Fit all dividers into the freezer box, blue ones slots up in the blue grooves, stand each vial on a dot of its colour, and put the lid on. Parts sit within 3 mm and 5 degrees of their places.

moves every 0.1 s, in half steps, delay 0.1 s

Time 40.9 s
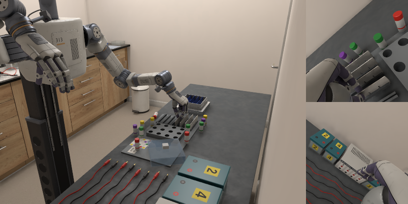C522 R431552413500600500589500454096t515488623i521606624m504606625r487607622l472604602e335538409 L535645551500600500411500546000t515461624i516444626m506456574r490460566l479460559e454612618

Lt500496500i501505500
L500490500t501495499i501504498r500500499
L500474500t501491497i501508497m500500497r500500497l500500497
L504448505t501491496i501508496
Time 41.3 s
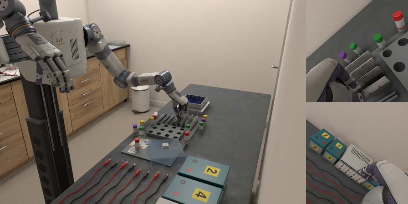C522 R431552413500600500589500454096t515488623i521606624m504606625r487607622l472604602e335538409 L534644550500600500411500546000t515460625i517447626m506456574r490460566l479460559e454612618

L506424515500498500500t501490496i501506497m500500497r500500497
L514420527500488500500i501504498m500500497r500500497l501500498
L518438534499474498500i501503498m500500497r500500497l501499498
L522462542501464498500i501503498m500500497r500500497l501499498
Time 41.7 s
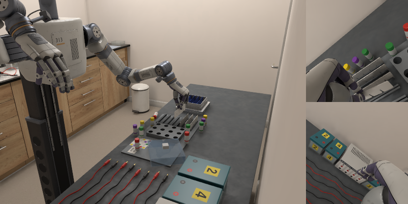C522 R431552413500600500589500454096t515488623i521606624m504606625r487607622l472604602e335538409 L536631554500600500409500542000t515461625i517449625m506456570r490460562l479460556e458609619

L523476546501460498500i500503498m500500497r500500497l500500498
L526484549501458498500
L526490549501458498500i500503498m500500497r500499497l500500498
L527494551501458498500
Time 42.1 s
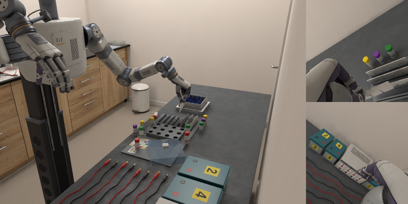C522 R431552413500600500589500454096t515488623i521606624m504606625r487607622l472604602e335538409 L541626563502600501401502517000t515461625i517449625m506456566r491460559l479460554e458609619

L527496551501458498500
L524498549503458497500t502490497i501503498m500499498r499499499l500499499
L527500551503458497500
L527500551503458497500
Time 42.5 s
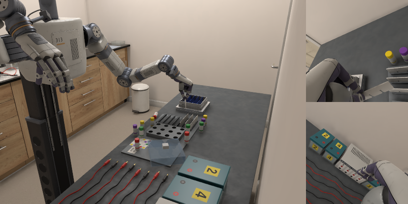C522 R431552413500600500589500454096t515488623i521606624m504606625r487607622l472604602e335538409 L545626572503600502401503489000t515461625i517449625m506456564r490459557l479459552e459609617

L527500551503460497500i500503498r500498499l500499499
L526500549503458497500
L527500551503458497500
L526500549504458499500
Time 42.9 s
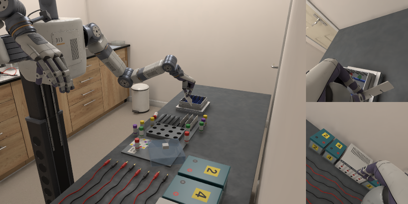C522 R431552413500600500589500454096t515488623i521606624m504606625r487607622l472604602e335538409 L550626582504600505407506463000t515461625i517449625m506455563r490457556l478458551e460609614

L527500551504458499500
L526500549504460499500
L527500551504458499500
L527500551504458499500
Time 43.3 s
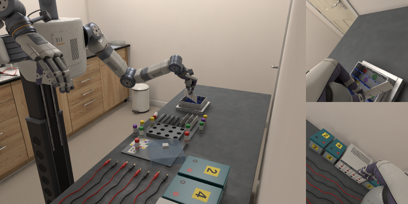C522 R431552413500600500589500454096t515488623i521606624m504606625r487607622l472604602e335538409 L555626592503600508421507440000t515461625i517449625m506455563r490457556l478458551e464608611

L528500550504458499500
L527502551504458499500
L527502551504460499500
L527502551504460499500
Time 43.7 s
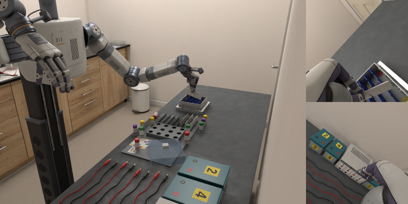C522 R431552413500600500589500454096t515488623i521606624m504606625r487607622l472604602e335538409 L560626602501599510441509420000t515461625i517449625m506455563r490457556l478458551e470605607

L528504550504458499500
L525506545504464499500
L520510534502476499500
L511508524502486499500
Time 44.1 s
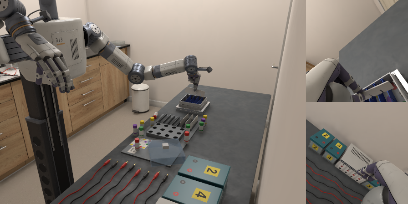C522 R431552413500600500589500454096t515488623i521606624m504606625r487607622l472604602e335538409 L565627611498599512462511408000t515461625i517449625m506455563r490457556l478458551e476600603

L506504513
Lt503489496i501502498
hold
hold
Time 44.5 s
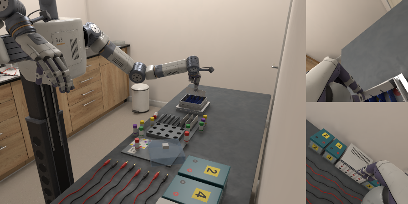C522 R431552413500600500589500454096t515488623i521606624m504606625r487607622l472604602e335538409 L566628613498599513466511407000t515460625i517449625m506455563r490457556l478458551e478598602

L502508499492500502500
L502516501487500504500
L502520501
L502518501494500502500
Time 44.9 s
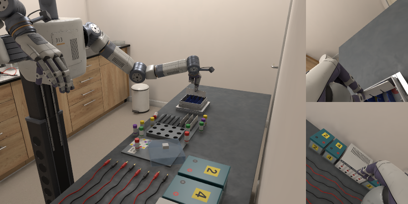C522 R431552413500600500589500454096t515488623i521606624m504606625r487607622l472604602e335538409 L566630613496600508466506406000t516460624i517449626m506455563r490457556l478458551e478598602

L502512499
L504506499498500499500
L501506498496500493500e493508510
L498508501495500489500
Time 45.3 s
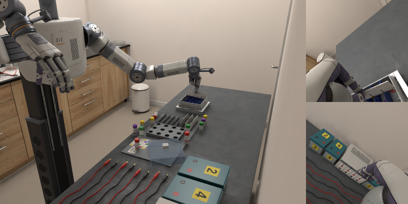C522 R431552413500600500589500454096t515488623i521606624m504606625r487607622l472604602e335538409 L567632613497600506466504406000t516460624i517449626m506455563r490457556l478458551e478598602

L495512504495500489500
L497512503496500493500
L498510501
hold
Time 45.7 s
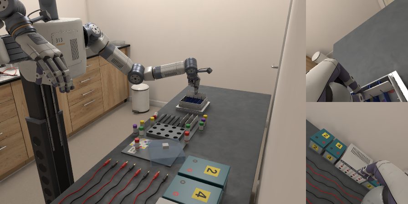C522 R431552413500600500589500454096t515488623i521606624m504606625r487607622l472604602e335538409 L566634613503600503466503406000t516460624i517449626m506455563r490457556l478458551e475601604

L500502500
hold
hold
L500508500
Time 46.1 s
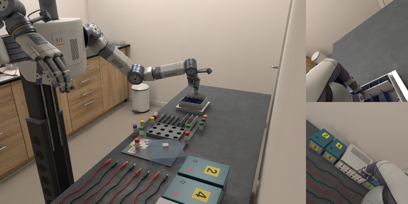C522 R431552413500600500589500454096t515488623i521606624m504606625r487607622l472604602e335538409 L566634613503600503466503406000t516460624i517449626m506455563r490457556l478458551e475601604

L500518500
L498530501
L498536501
L498534501
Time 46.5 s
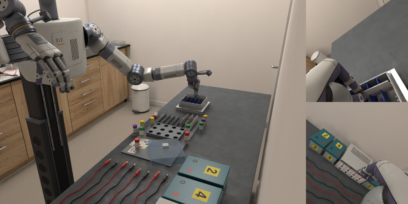C522 R431552413500600500589500454096t515488623i521606624m504606625r487607622l472604602e335538409 L566638613503600503466503406000t516460624i517449626m506455563r490457556l478458551e475602604

L500524500t502492498i500502499
Lt501497499i500501500
Lt500501500i500499500
L501498502t500503500i500497501
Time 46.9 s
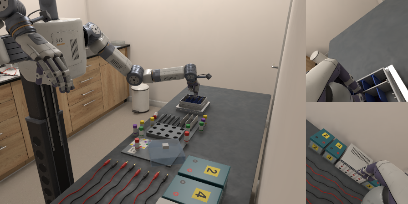C522 R431552413500600500589500454096t515488623i521606624m504606625r487607622l472604602e335538409 L566642613503600503466503406000t515461625i517448626m506455563r490457556l478458551e474602603

L501494502t500505500i499495501
L500480500500504500500t500509499i498487500m500501505r500502504l501502502
L498468494500508500500t500507500i498490500m500502507l500501503
L493464481500520500500t500501500i499494499m500502508r500502507l501502506
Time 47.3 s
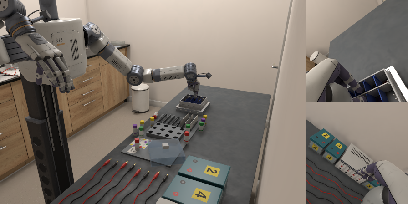C522 R431552413500600500589500454096t515488623i521606624m504606625r487607622l472604602e335538409 L566640613503600503465504406004t515468624i516442627m506456566r490458558l479459552e474602603

L486468464498532501500i500499499m500500506r500500504l500501503
L478476452498540501500r500500504
L477484446500542500500i500501500l500500502
L476492444500542500500m500500502r500500502
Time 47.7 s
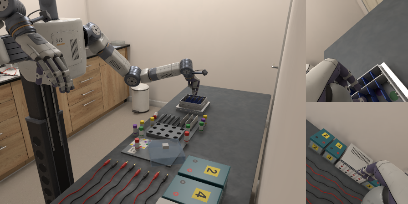C522 R431552413500600500589500454096t515488623i521606624m504606625r487607622l472604602e335538409 L563634606503600501447503415004t515467625i516439625m506457573r490459563l478460556e470605606

L478496444501542502500m500500501r500500502
L478498444499542502500l500500502e478510519
L478498444499542502500r500501501
L477500446498540501500
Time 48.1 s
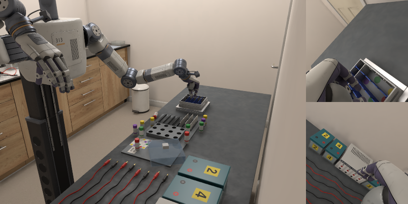C522 R431552413500600500589500454096t515488623i521606624m504606625r487607622l472604602e335538409 L559633596503600501425503433004t515467625i516439626m506457574r490459565l478460559e465608609

L478500444498542501500l501501501
L478500442500542500500
L478500442501542502500
L476500444501540502500
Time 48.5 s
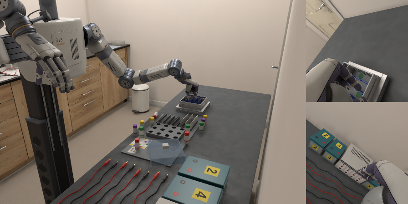C522 R431552413500600500589500454096t515488623i521606624m504606625r487607622l472604602e335538409 L555633585503600500410502456004t515467625i516439626m506457574r490460566l479461560e461610612

L479500446499540502500
L478500444498542501500
L478500444498542501500
L478500444500542500500
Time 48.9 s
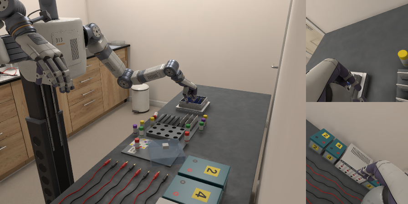C522 R431552413500600500589500454096t515488623i521606624m504606625r487607622l472604602e335538409 L551633574502600500402501482004t515467625i516439626m506457574r490460566l479461560e459610613

L478500444501542502500
L476502444501540502500
L478500444500540500500
L478502444500542500500
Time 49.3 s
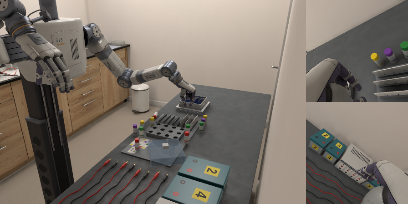C522 R431552413500600500589500454096t515488623i521606624m504606625r487607622l472604602e335538409 L547633563501600500400501509004t515467625i516439626m506457574r490460566l479461560e459610614

L478504444500542500500
L476508444501542502500
L479510446501540502500
L484514457498530501500
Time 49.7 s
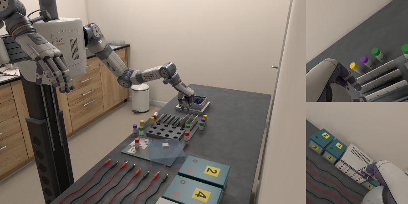C522 R431552413500600500589500454096t515488623i521606624m504606625r487607622l472604602e335538409 L542634553500600501407500536004t515467625i516439626m506457574r490460566l479461560e460610614

L488516470498518501500
L492512486
hold
L500502500500500500500
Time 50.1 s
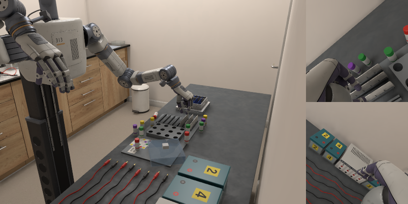C522 R431552413500600500589500454096t515488623i521606624m504606625r487607622l472604602e335538409 L540636547500600500411500546004t515467625i516439626m506457574r490460566l479461560e461610613

hold
hold
L500526500
L501548502t500495500i501506500
L500552500
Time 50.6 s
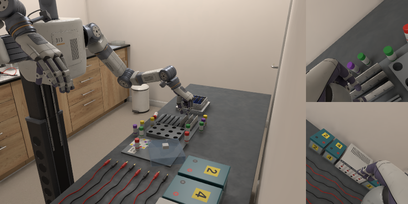C522 R431552413500600500589500454096t515488623i521606624m504606625r487607622l472604602e335538409 L540639547500600500411500546004t515467625i516439626m506457574r490460566l479461560e460610613

L502532501t500495500i501506500
Lt500495500i501506500
L500504500t499495500
Lt500496500
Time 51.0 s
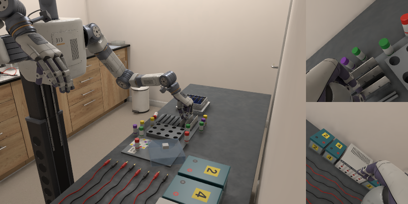C522 R431552413500600500589500454096t515488623i521606624m504606625r487607622l472604602e335538409 L541645548500600500411500546000t515461625i517446626m506457574r490460566l479461560e458611613

L498498501t500496498i500505498l500500499
L500484500t501492496i501510496m500500497r500500497l500500497
L501464502l501500497
L505434509500498500500t501491497i502510497m500500497r500500497
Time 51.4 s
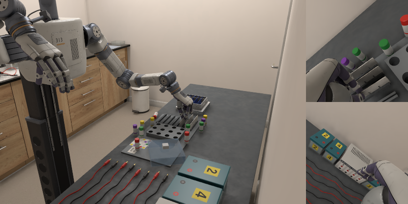C522 R431552413500600500589500454096t515488623i521606624m504606625r487607622l472604602e335538409 L540643547500600500411500546000t515460624i517448625m506457572r490460564l479461558e458611613

L507418519500494500500m500500497r500500497l501499497
L512426530500482500500m500500497r500500497
L515452537501470498500m500500497r500500497
L516472543501460498500m500500497r500500497l500500498
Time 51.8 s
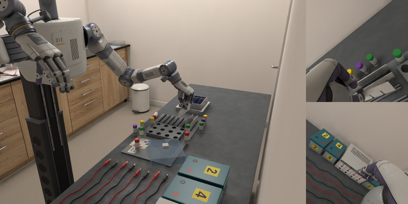C522 R431552413500600500589500454096t515488623i521606624m504606625r487607622l472604602e335538409 L542630551500600500408500540000t515460624i517448626m507457569r491460561l480460555e462608615

L519480545501458498500
L519488545501458498500t502490497m500500497r500499497l500500498e500500500
L519492547501458498500
L518494549501458498500
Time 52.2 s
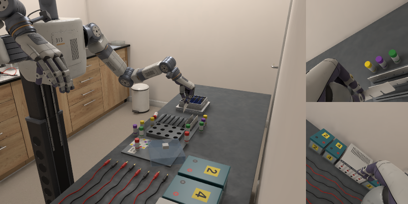C522 R431552413500600500589500454096t515488623i521606624m504606625r487607622l472604602e335538409 L545626560502600501401502513000t515460624i517448626m507457565r491460558l479460553e462609614

L518496549501458498500t502491497m500499498r499499499l500499499
L519498547503460497500
L519500547503460497500
L520500549503458497500m500499499r500498499l500499499
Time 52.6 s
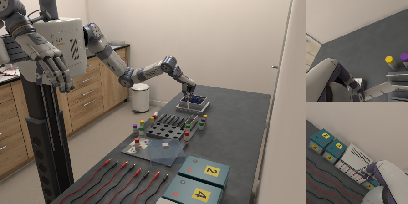C522 R431552413500600500589500454096t515488623i521606624m504606625r487607622l472604602e335538409 L549626569503600502401504486000t515460624i517448626m507456563r490459557l479459552e462609613

L520500549503458497500
L520500549504458499500
L519500547504458499500
L519500547504458499500
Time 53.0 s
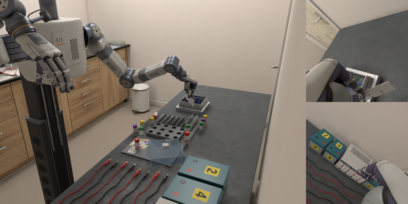C522 R431552413500600500589500454096t515488623i521606624m504606625r487607622l472604602e335538409 L552626579503600505409505460000t515460624i517448626m507455562r490457556l478458551e463609611

L517500547504458499500
L518500549504460499500
L520500549504460499500
L520502549504458499500
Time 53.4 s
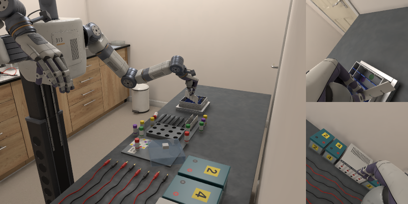C522 R431552413500600500589500454096t515488623i521606624m504606625r487607622l472604602e335538409 L556626588502600508423507437000t515460624i517448626m507455562r490457556l478458551e466608607

L519500547504458499500
L520502549504458499500
L520502549504460499500
L520504549504460499500
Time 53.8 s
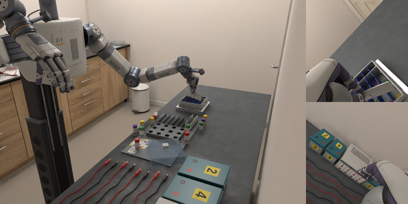C522 R431552413500600500589500454096t515488623i521606624m504606625r487607622l472604602e335538409 L559626597500599510443509418000t515460624i517448626m507455562r490457556l478458551e471605604

L521504546502460499500
L517508539502468501500
L512508530502478501500
L505508517
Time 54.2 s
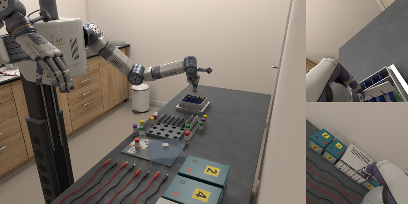C522 R431552413500600500589500454096t515488623i521606624m504606625r487607622l472604602e335538409 L563627606497599512464510407000t515460624i517448626m507455562r490457556l478458551e476601600

hold
L501500502
hold
hold
hold
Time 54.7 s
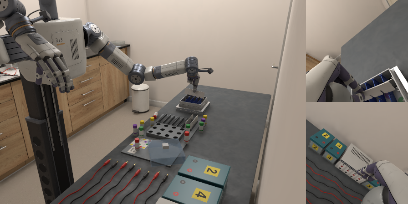C522 R431552413500600500589500454096t515488623i521606624m504606625r487607622l472604602e335538409 L563628607497599512466510407000t515460624i517448626m507455562r490457556l478458551e477600600

L500504500503496497500
L500506500505494495500
L499510498
L501512498
L502514499t503491497
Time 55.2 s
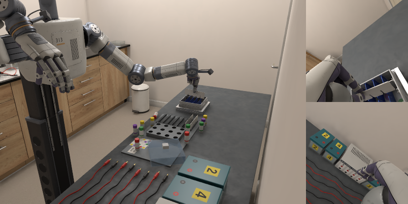C522 R431552413500600500589500454096t515488623i521606624m504606625r487607622l472604602e335538409 L563629607499599514469513406000t515460624i517448626m507455562r490457556l478458551e477600599

L502516499e499500504
L502512499
L502506499499500498500
L502504499496500493500
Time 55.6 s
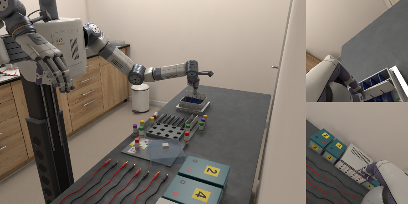C522 R431552413500600500589500454096t515488623i521606624m504606625r487607622l472604602e335538409 L564631607499599514469513406000t516460624i517448626m507455562r490457556l478458551e477600600

L498508501493500490500
L496514501493500490500
L496514501496500493500
L498510501
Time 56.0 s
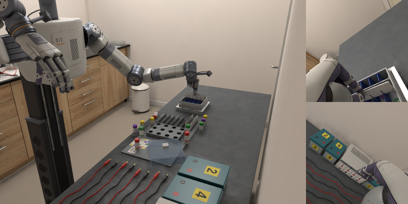C522 R431552413500600500589500454096t515488623i521606624m504606625r487607622l472604602e335538409 L563633607504599511469512406000t516460624i517448626m507455562r490457556l478458551e474602601

L500506500
hold
hold
hold
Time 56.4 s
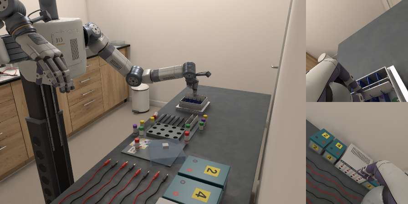C522 R431552413500600500589500454096t515488623i521606624m504606625r487607622l472604602e335538409 L563634607506599511470512405000t516460624i517448626m507455562r490457556l478458551e473603601

L500508500
L500518500
L500532500
L500536500
L500532500
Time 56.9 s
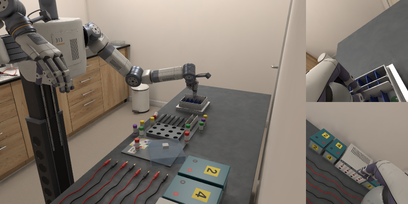C522 R431552413500600500589500454096t515488623i521606624m504606625r487607622l472604602e335538409 L563637607506599511470512405000t516460624i517448626m507455562r490457556l478458551e473604601

L500522500t502493498i500507498
L500512500t501498499i500502499
L501504502t500501500i500499500
L501498502t500503500i500496501
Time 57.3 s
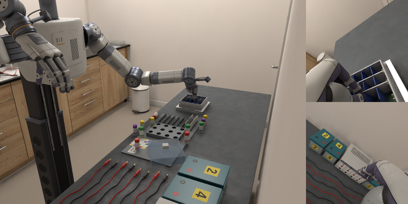C522 R431552413500600500589500454096t515488623i521606624m504606625r487607622l472604602e335538409 L563642607506599511470512405000t515461625i517449626m507455562r490457556l478458551e472604600

L501494502t501504500i500493501
L500480500500504500500t500507500i498487500m500501505r500502504l500501504
L499468496500508500500m500502507r500501504l500501503
L495464483498522501500t500502500i499494499m500501508r500502507l501502506
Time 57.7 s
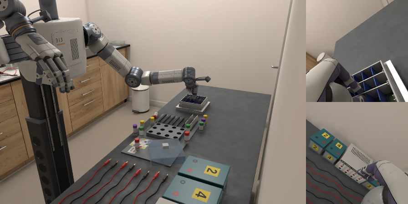C522 R431552413500600500589500454096t515488623i521606624m504606625r487607622l472604602e335538409 L563640607506599511469512406001t516466625i517444627m507455563r490458556l478459551e472604601

L488470466499532502500i500499499m500502504l500501503
L485478454499540502500t500498500m500501503r500500504l500500503
L484486449499542502500i500501500m500500502r500500502l500500502
L486492448496544501500m500500502r500500502
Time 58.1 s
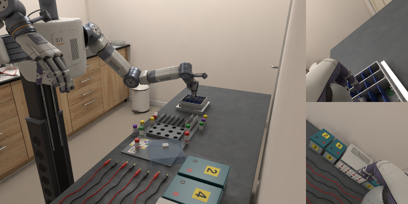C522 R431552413500600500589500454096t515488623i521606624m504606625r487607622l472604602e335538409 L562635602507599509453511413005t515468625i516439625m507458571r490459563l478460557e469606603

L486496448497542503500m500499502l500500502e479510522
L486496448499542502500r500500502l500500501
L485496446499542502500
L485500446497542503500m500500501l501501501
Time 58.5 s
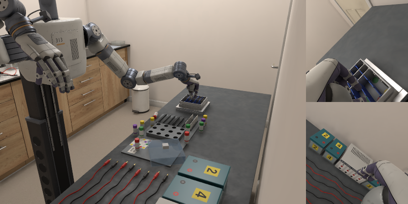C522 R431552413500600500589500454096t515488623i521606624m504606625r487607622l472604602e335538409 L559633592507600506430509429004t515467625i516439626m507457573r490459565l478460559e465608607

L485500446497542503500
L485500446499542502500
L485500446499542502500
L487498447499542502500
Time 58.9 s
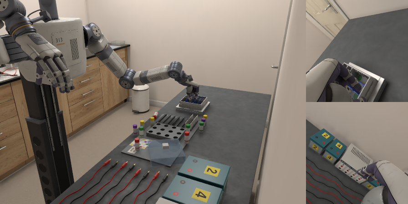C522 R431552413500600500589500454096t515488623i521606624m504606625r487607622l472604602e335538409 L556633582506600503413507451004t515467625i516439626m507457574r490459566l479461560e462610610

L486500448499542502500
L485500446499542504500
L485500446499542504500
L487500446499542502500
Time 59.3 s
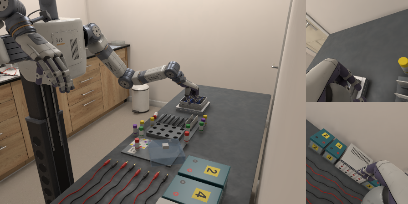C522 R431552413500600500589500454096t515488623i521606624m504606625r487607622l472604602e335538409 L554633571505600501403505476004t515467625i516439626m507457574r490459566l479461560e461610611

L485502446499542502500
L485502446501542502500
L486500448501542502500
L485502446501542504500e514488506
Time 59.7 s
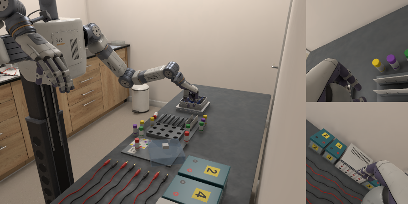C522 R431552413500600500589500454096t515488623i521606624m504606625r487607622l472604602e335538409 L551633561503600500400503504004t515467625i516439626m507457574r490459566l479461560e462609612

L487504447499542504500
L487506447501542504500
L486510450501540502500
L489514460501532502500
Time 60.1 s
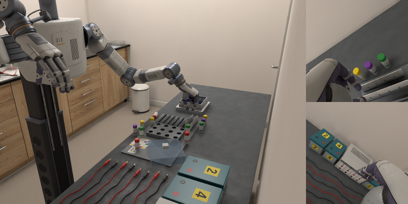C522 R431552413500600500589500454096t515488623i521606624m504606625r487607622l472604602e335538409 L548634551501600500405501532004t515467625i516439626m507457574r490459566l479461560e465607612

L491516469500520500500
L496512485500510500500
hold
L500502500
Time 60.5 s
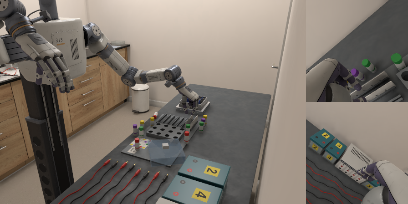C522 R431552413500600500589500454096t515488623i521606624m504606625r487607622l472604602e335538409 L547637544500600501411500546004t515467625i516439626m507457574r490459566l479461560e466607611

hold
hold
L500526500
L500548500t500494500i500505500
L498552501
